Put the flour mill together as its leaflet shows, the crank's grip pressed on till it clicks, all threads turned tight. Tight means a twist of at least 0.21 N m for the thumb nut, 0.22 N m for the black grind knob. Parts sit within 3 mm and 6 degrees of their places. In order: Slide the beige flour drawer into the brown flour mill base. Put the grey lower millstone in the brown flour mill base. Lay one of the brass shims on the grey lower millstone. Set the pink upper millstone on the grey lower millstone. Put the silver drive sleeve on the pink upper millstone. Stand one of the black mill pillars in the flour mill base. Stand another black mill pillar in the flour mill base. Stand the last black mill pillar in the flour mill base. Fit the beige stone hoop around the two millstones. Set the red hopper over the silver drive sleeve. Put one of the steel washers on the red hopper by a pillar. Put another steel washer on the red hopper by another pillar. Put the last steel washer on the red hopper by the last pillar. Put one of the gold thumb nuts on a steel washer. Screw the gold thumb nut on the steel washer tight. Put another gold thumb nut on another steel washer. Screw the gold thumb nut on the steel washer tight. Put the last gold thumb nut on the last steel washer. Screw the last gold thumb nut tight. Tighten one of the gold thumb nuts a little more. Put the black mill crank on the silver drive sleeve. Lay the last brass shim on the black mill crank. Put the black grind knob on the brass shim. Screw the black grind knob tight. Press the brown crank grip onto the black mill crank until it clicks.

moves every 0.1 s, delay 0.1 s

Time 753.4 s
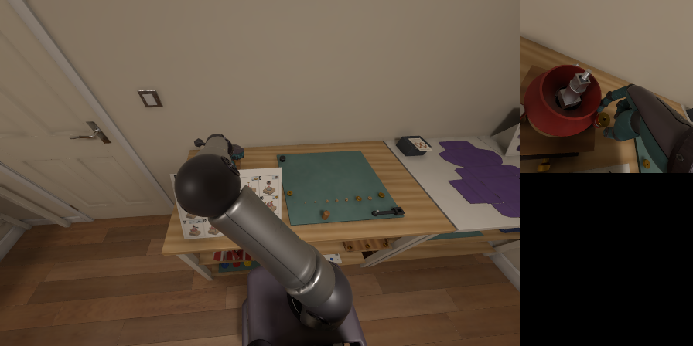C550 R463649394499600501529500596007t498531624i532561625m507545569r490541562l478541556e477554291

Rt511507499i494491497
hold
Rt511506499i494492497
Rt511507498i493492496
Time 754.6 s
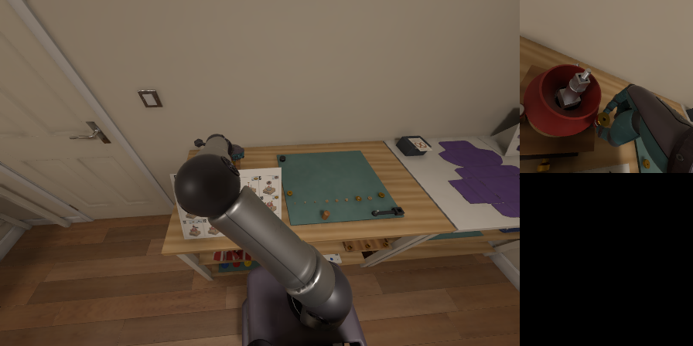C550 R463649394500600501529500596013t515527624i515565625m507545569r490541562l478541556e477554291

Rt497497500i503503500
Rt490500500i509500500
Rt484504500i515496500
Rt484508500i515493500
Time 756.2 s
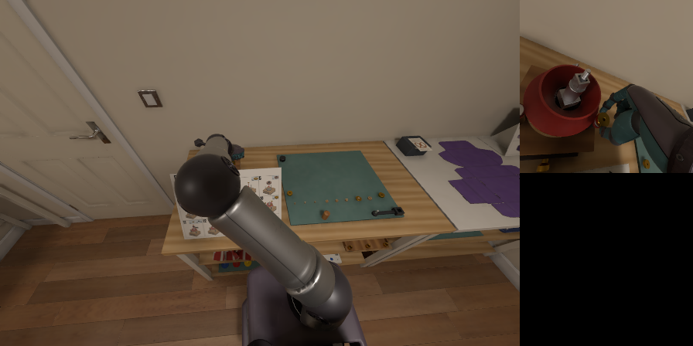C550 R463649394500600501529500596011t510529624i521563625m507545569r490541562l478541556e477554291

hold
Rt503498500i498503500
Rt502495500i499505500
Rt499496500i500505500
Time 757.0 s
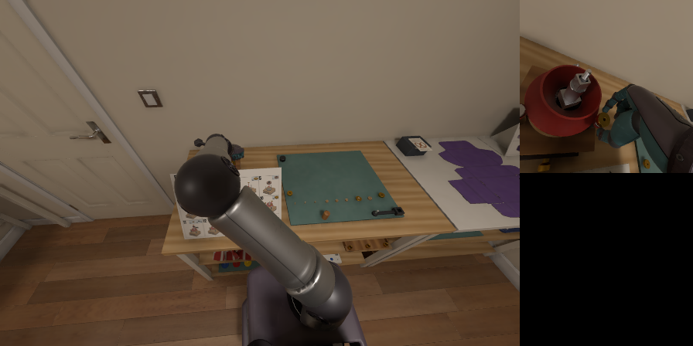C550 R463649394499600501529500596017t507525624i524568625m507545569r490541562l478541556e477554291

Rt498510499i503491499
Rt506512499i495488498
Rt510512498i492487496
Rt511507499i494491497
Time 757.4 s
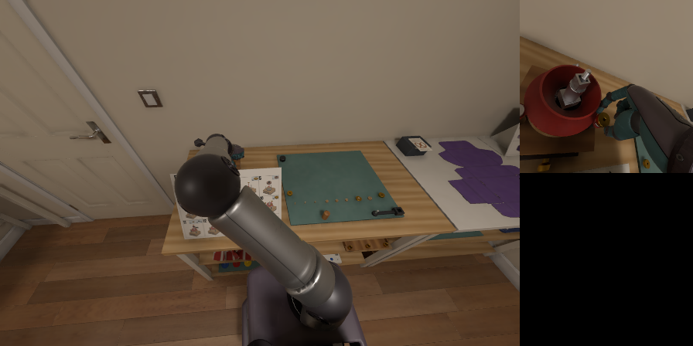C550 R463649394500600501529500596003t500534624i531559625m507545569r490541562l478541556e477554291

hold
Rt511507499i494492497
Rt512508498i493492496
Rt513508497i493492496
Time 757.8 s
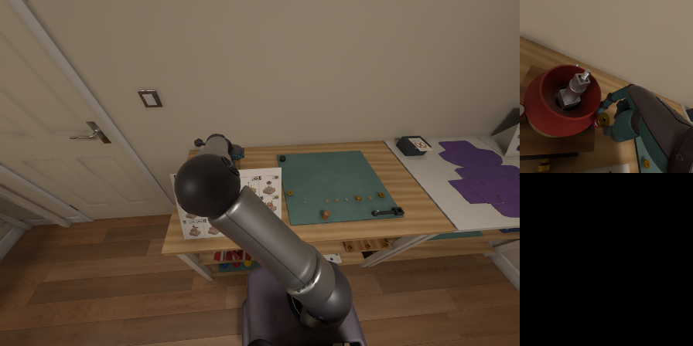C550 R463649394499600501529500596005t503533624i528559625m507545569r490541562l478541556e477554291

Rt513510497i493490496
Rt513511496i494489496
Ri494489496
Rt510514496i497488496
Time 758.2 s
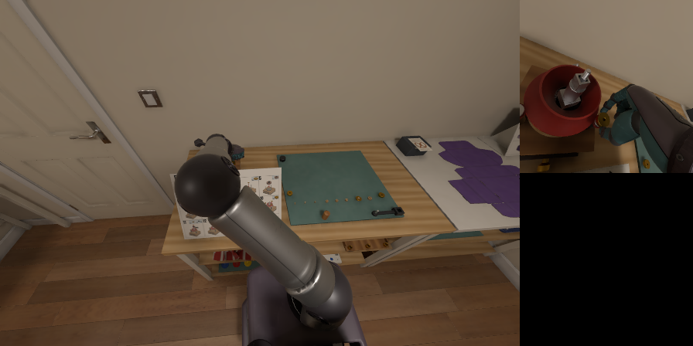C550 R463649394500600501529500596011t510528624i520564626m507545569r490541562l478541556e477554291

Rt504499500i497501500
R500499499t502496500i499504500
Ri499505500
Rt496497500i504503500
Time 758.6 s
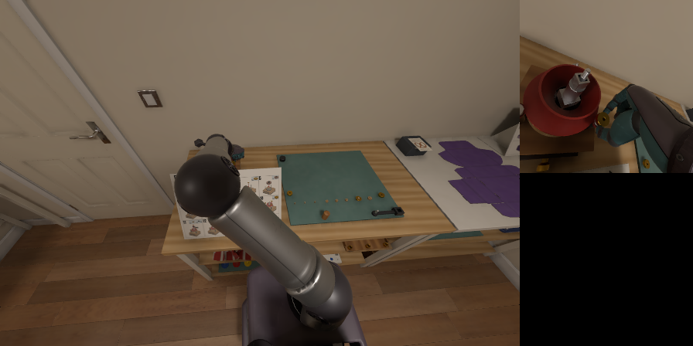C550 R463649394500600501529499596015t516526624i515566626m507545569r490541562l478541556e477554291

Rt489501500i511500500
Rt484505500i516495500
Rt485508500i514492500
Rt493509499i506491499
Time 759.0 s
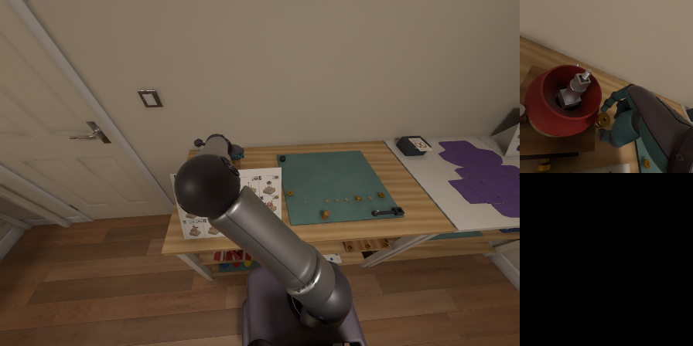C550 R463649394499600501529500596015t503526624i528566626m507545569r490541562l478541556e477555291

Rt503512499i498489498
Rt510513499i493487497
Rt511508500
Rt510507499i494492497
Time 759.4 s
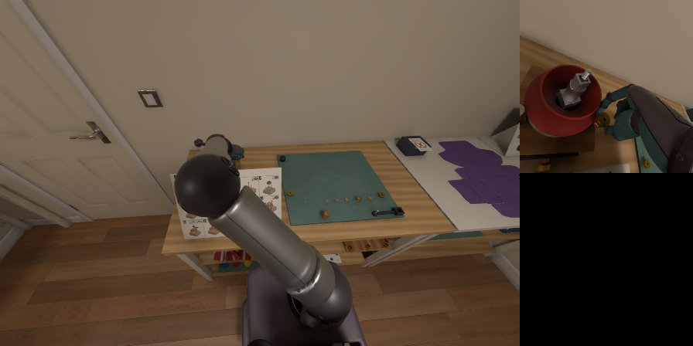C550 R463649394500600501529500596002t501535624i530558625m507545569r490541562l478541556e477555291

Rt511507499
Rt511507498i493492496
Rt512508497i493492496
Rt512509497i492491496
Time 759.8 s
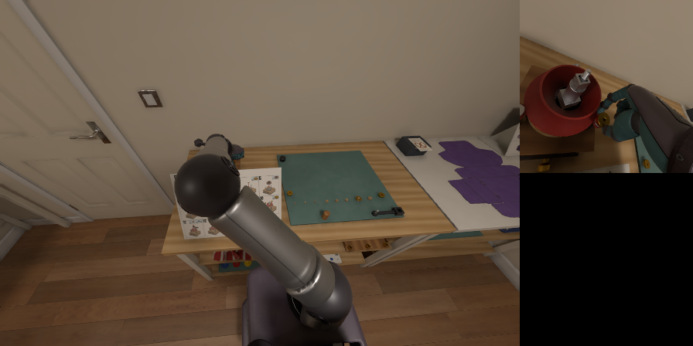C550 R463649394499600501529500596005t504532624i527560625m507545569r490541562l478541556e477554291

Rt513510496i493490496
Rt512512496i494489496
Rt510513496
Rt504500500i497501500
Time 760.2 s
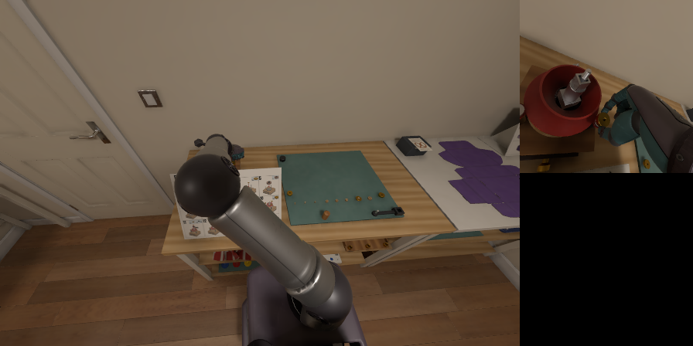C550 R463649394500600501529500596012t512528624i518564625m507545569r490541562l478541556e477555291

Rt502497500i498503500
Rt502496500i499505500
Rt499497500i502504500
Rt491499500i508501500
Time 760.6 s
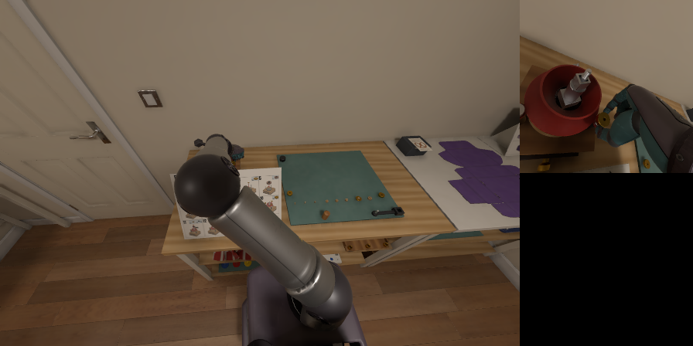C550 R463649394500600501529500596016t516525624i515567625m507545569r490541562l478541556e477555291

Rt484503500i514496500
Rt483507500i515492500
Rt490509499i510492499
Rt500511499i501491498
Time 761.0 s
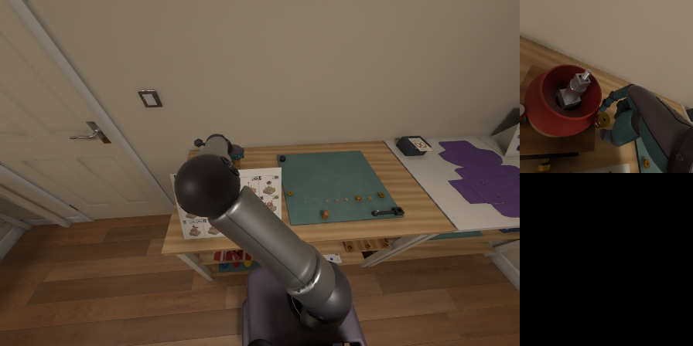C550 R463649394499600501529500596014t502526625i528566626m507545569r490541562l478541556e477555291

Rt508513499i495488497
Rt510512499i492488497
Rt511507500i494491498
Rt511507499i494492497
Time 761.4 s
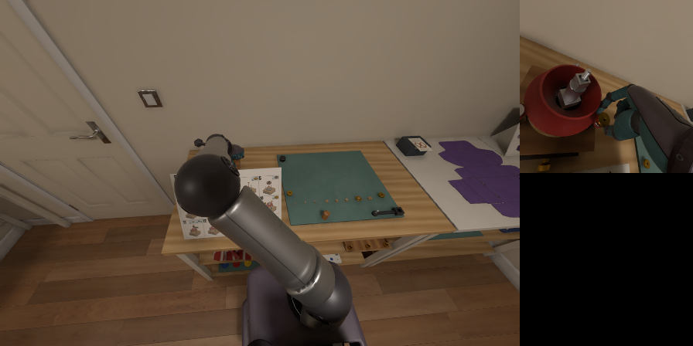C550 R463649394499600501529500596002t501535624i530558625m507545569r490541562l478541556e477555291

Rt512507498i494491496
Rt512508497i493491496
Rt512509497i492491496
Rt512510497i492490496
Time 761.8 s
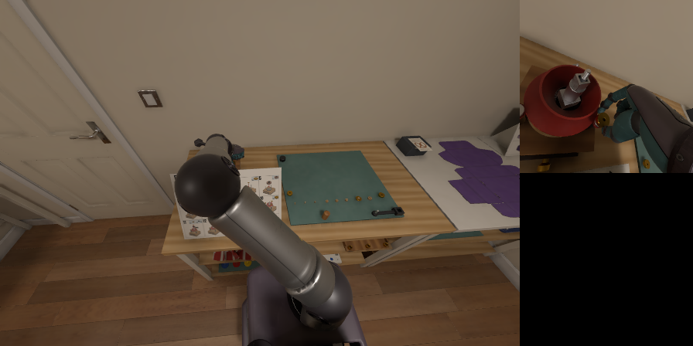C550 R463649394499600501529500596007t505531624i526561625m507545569r490541562l478541556e477554291

Rt512512496i494489496
Rt510513496i496488496
Rt508514496
Rt503499500i498502500
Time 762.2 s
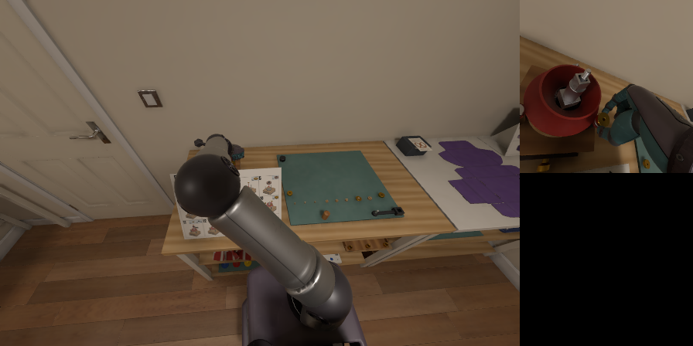C550 R463649394500600501529500596012t514528624i517564625m507545569r490541562l478541556e477555291

Rt501496499i499505500
Rt500495500i500505500
Rt494497500i505503500
Rt487501500i512499500
